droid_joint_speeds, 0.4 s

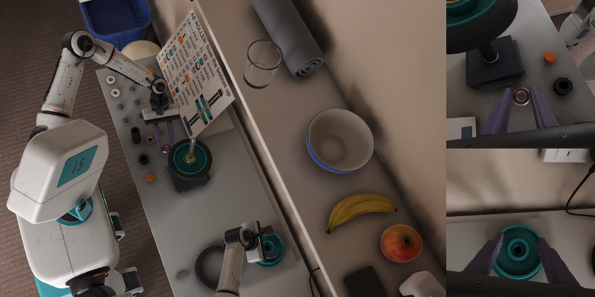R joints 104 37 -124 97 -124 56 90, 630 -246 89, 60 -15 -79, -24 -97 0, 67. L joints -58 126 24 99 -23 47 -104, 413 239 61, -8 -61 -79, -99 12 0, 34. Torso joints 349. Base. Camera 186 -373 1586, 26 32 -91, 92 -38 13

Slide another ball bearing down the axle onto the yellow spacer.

[0.00, 0.00, 0.00, 0.00, 0.00, 0.00, 0.00, 0.48, 1.07, -0.16, -0.44, 0.43, -0.12, 0.04, 0.77, 0.81, 0.000, 0.000, 0.000, 0.000]
